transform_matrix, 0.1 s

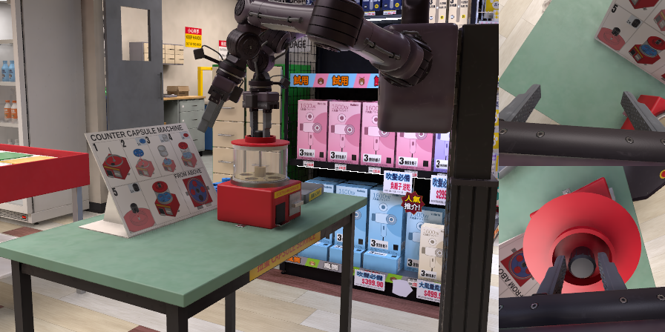R 469 24 253, 0 0 -100, -82 57 0, 43. L 525 320 303, 41 9 -91, 20 -98 0, 110. Base. Camera 66 1577 420, 27 -95 -16, -96 -27 1
right matrix: -0.575 -0.818 -0.003 0.469 -0.818 0.575 -0.002 0.024 0.003 0.001 -1.000 0.253; gripper: 0.043
left matrix: 0.887 0.203 0.414 0.525 0.184 -0.979 0.086 0.320 0.423 0.000 -0.906 0.303; gripper: 0.110
base: 0.000 0.000 0.000

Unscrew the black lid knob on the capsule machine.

right matrix: -0.862 -0.506 -0.004 0.469 -0.506 0.862 -0.002 0.024 0.005 0.001 -1.000 0.254; gripper: 0.026
left matrix: 0.887 0.203 0.415 0.525 0.184 -0.979 0.086 0.321 0.423 0.000 -0.906 0.303
